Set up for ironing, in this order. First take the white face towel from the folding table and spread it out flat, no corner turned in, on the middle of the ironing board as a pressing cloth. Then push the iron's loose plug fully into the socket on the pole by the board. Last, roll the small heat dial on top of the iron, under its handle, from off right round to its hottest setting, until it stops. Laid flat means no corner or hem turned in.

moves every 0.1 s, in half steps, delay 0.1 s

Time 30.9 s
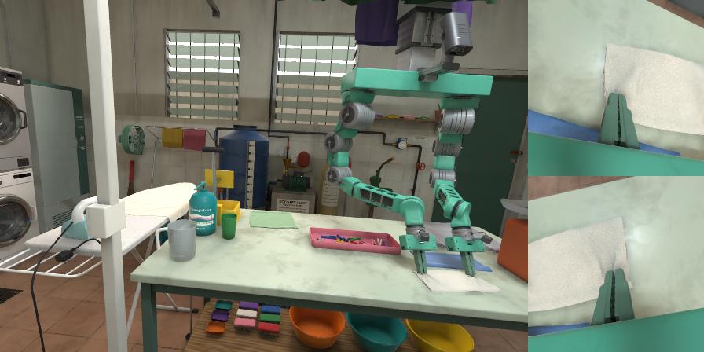C511 R645624456503587452400501496002e594555566 L689625458502588452400500496000e728553572

R498502504 L500500502
R498494504 L500492502
R498480502 L500478500
R500464494 L500464492
R501454486 L501454486
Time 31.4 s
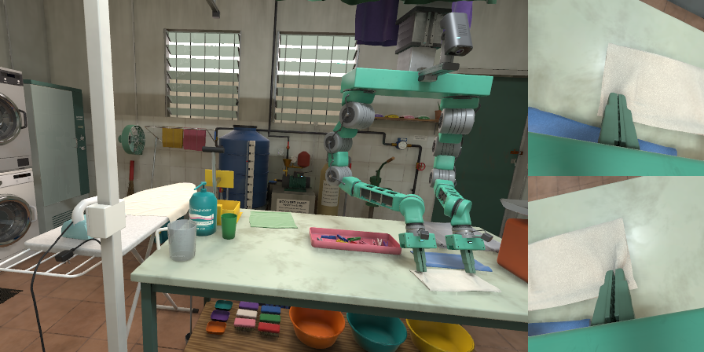C511 R644621456502588452400501496002e594554566 L689621457502588452400500496000e728553573

R501448480 L501448480
R501456482 L501454482
hold
R500494498 L500494498
R500500502
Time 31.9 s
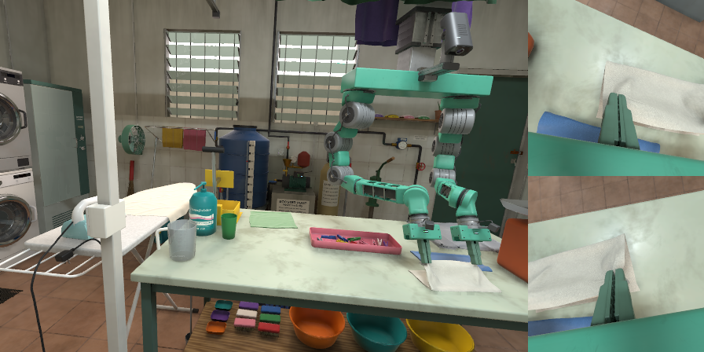C511 R645613453502588452400501496002e595554565 L690613454502588452400500496000e727552571

hold
hold
R501484478 L499484478
R504466456 L500464458
R505446432 L501446434
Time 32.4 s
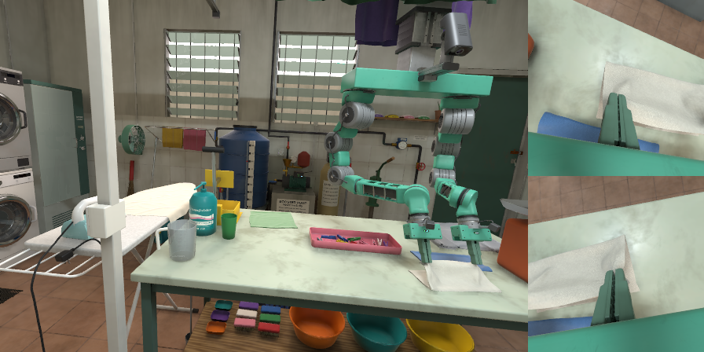C511 R645611451502588452400501496002e595554564 L689611452502588452400500496000e726552570

R505442426 L501442426
R503446424 L501448424
R503454422 L501452420
R503466418 L501466418
R503478418 L503476416
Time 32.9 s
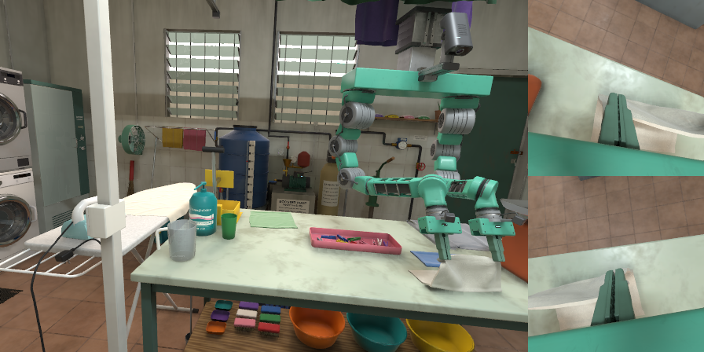C511 R646598432502588452400501496002e604554549 L690598434502588452400500496000e720553555

R503490418 L503488418
R503496424 L503496424
R502502454 L500502456
R500504494 L500506494
R498510548 L498508546
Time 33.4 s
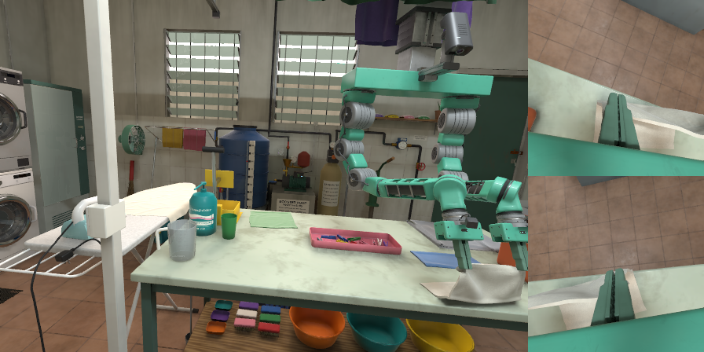C511 R646596415502588452400501496002e610552533 L690596417502588452400500496000e715550538

R499512582 L499512580
R496516594 L496518594
R496524590 L498526592
R497534582 L497532582
R497542578 L497540578
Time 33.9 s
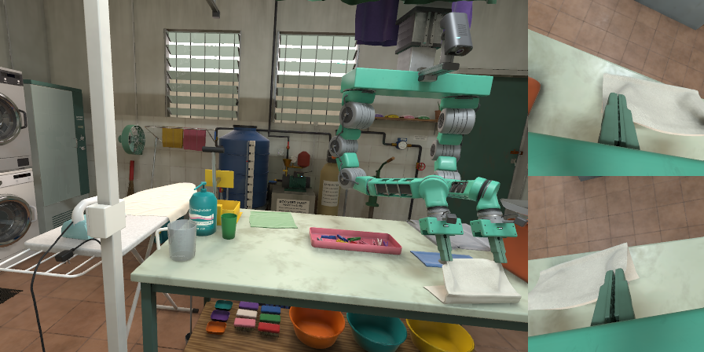C511 R646601436502588452400501496002e603554551 L690601438502588452400500496000e721553557

R497546572 L499548574
R495548568 L499550568
R498550558 L500550556
R496552548 L498548546
R499548536 L498550538
